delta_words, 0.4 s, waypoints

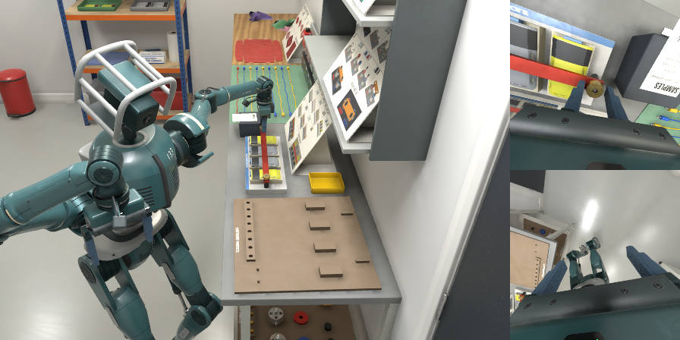R -277 692 724, 0 100 0, -80 0 -60, 110. L 47 1010 1835, -1 100 2, -11 -2 99, 37. Base. Camera 1094, 1 56 83, 100 -1 0

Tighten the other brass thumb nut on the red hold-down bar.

R right 0 L right 0 tipaway 0 close 37 B500500500
